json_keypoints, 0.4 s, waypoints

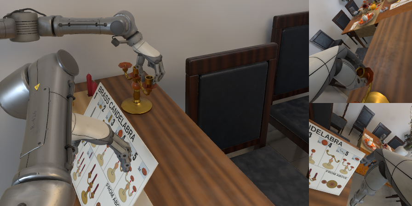R 511 -136 289, 1 0 -100, 100 0 1, 104, tips 9 -10 133, 25 112 135, 7 113 135, -11 113 131. L 768 419 177, 0 1 -100, -84 54 0, 25, tips 15 -30 134, 26 -71 136, 7 -71 135, -11 -46 61. Base. Camera 481 -720 806, 22 82 -53, 97 -25 2
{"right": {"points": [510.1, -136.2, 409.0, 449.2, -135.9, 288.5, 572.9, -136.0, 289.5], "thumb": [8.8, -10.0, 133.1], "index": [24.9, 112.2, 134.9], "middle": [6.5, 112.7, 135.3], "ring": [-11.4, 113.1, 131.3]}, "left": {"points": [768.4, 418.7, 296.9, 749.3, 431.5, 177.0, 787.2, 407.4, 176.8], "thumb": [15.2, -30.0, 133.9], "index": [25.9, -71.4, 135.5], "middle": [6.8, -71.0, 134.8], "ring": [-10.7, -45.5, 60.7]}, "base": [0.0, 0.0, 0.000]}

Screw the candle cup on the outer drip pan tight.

{"right": {"points": [510.5, -136.7, 408.9, 449.7, -136.4, 288.4, 573.4, -136.5, 289.4]}, "left": {"points": [768.5, 416.5, 296.9, 758.4, 428.3, 176.8, 779.2, 404.0, 177.0], "thumb": [15.0, -30.2, 134.0], "index": [25.8, -71.8, 135.4], "middle": [6.8, -71.5, 134.7], "ring": [-10.7, -45.6, 60.3]}, "base": [-0.1, 0.0, 0.001]}
